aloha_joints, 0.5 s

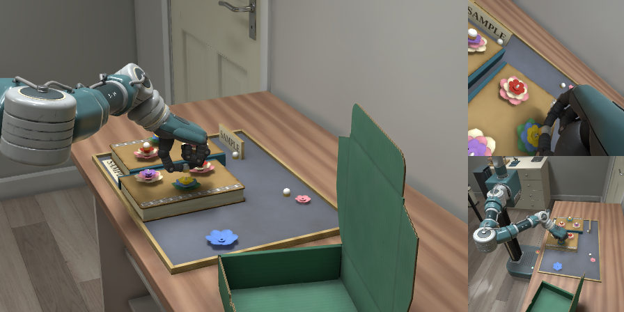R joints 85 76 -98 130 44 -62 67, 475 -231 895, 4 0 -100, 100 0 4, 2, tips 17 34 106, 18 58 108, 6 45 63, -10 42 56, -22 42 51. Torso joints 649. Base. Camera 12 -1523 1530, 37 84 -40, 92 -40 -1
[1.491, 1.318, -1.711, 2.265, 0.776, -1.075, 1.175, 0.03, 0.017, 0.034, 0.106, 0.018, 0.058, 0.108, 0.006, 0.045, 0.063, -0.010, 0.042, 0.056, -0.022, 0.042, 0.051, 0.649, 0.000, 0.000, 0.000]

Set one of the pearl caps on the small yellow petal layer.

[1.506, 1.312, -1.756, 2.259, 0.753, -1.056, 1.195, 0.01, 0.018, 0.041, 0.103, 0.019, 0.050, 0.104, 0.006, 0.045, 0.063, -0.010, 0.042, 0.056, -0.021, 0.041, 0.052, 0.649, 0.000, 0.000, 0.000]
